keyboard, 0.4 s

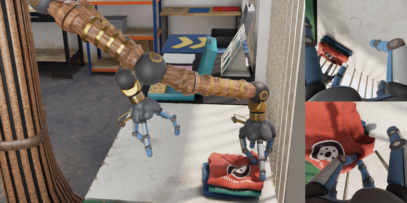R 374 833 1358, 5 100 -3, 100 -5 -7, 0, tips 0 -9 180, 121 0 175, 1 11 182, -122 0 174. L 7 766 1448, 46 88 -6, -85 46 26, 119, tips 0 69 179, 146 0 157, 0 -70 178, -146 0 158. Base. Camera 911, -1 39 92, 100 3 0

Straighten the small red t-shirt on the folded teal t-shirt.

R> z36 thumb 0 -25 8 index 14 0 -11 middle 0 31 10 ring -11 0 -9
